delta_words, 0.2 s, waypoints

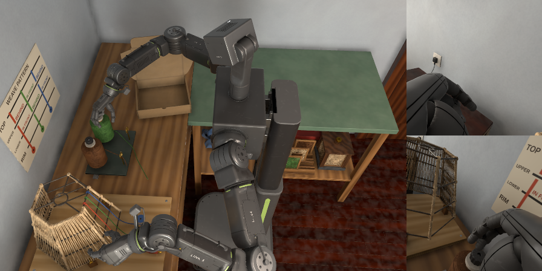R -394 1090 906, 7 93 -37, -83 -15 -54, 45, tips 13 11 104, 20 68 105, 5 68 105, -8 34 55, -18 33 50. L -283 932 353, -67 58 46, 59 5 81, 30, tips 12 -10 104, 12 -69 105, 6 -36 62, -9 -34 55, -18 -33 50. Base. Camera 1358, 0 79 61, 100 0 0

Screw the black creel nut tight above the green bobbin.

R left 12 down 8 away 18 tipaway 8 ccw 9 tipleft 1 close 1t500500500i500500500m500500500l500500500 Lt500500500i500500500m500500499l500500500 B500500500
